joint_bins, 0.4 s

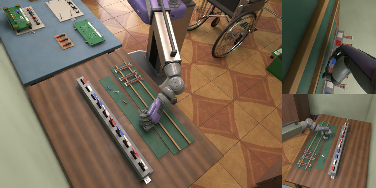R joints -74 78 268 -65 -56 22, 434 739 816, 72 -35 -60, 46 89 2, 4, tips 17 30 104, 18 65 105, 7 33 71, -8 29 64, -17 31 57. Torso joints 607. Base. Camera 651 1084 1593, -30 -50 -81, -90 43 7

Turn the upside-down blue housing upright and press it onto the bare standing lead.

128 127 129 127 128 129 0 128 128 128 128 128 128 128 128 128 128 128 128 128 128 128 128 128 128 128
